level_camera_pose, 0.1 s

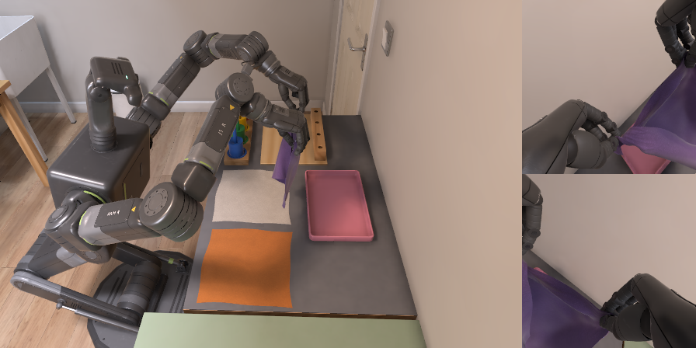R 69 579 750, 22 98 -2, 98 -22 2, 0, tips 16 45 124, 22 54 127, 5 50 126, -12 46 122, -28 49 109. L 84 593 934, 17 98 -14, -92 21 33, 0, tips 20 -50 121, 27 -59 126, 5 -45 122, -10 -43 56, -22 -41 51. Base. Camera 891, -2 67 74, 100 4 0
R517645437522598498598478502000t500500500i500500500m500500500r500500500l500500500 L521648483517598486408521533000t500500500i500500500m500500500r500500500l500500500 B500500500

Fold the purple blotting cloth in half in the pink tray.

R517641437523597493597477501000t504532483i497478490m501488494 L521651483513597477408520533000t500479488i493519492m500507495
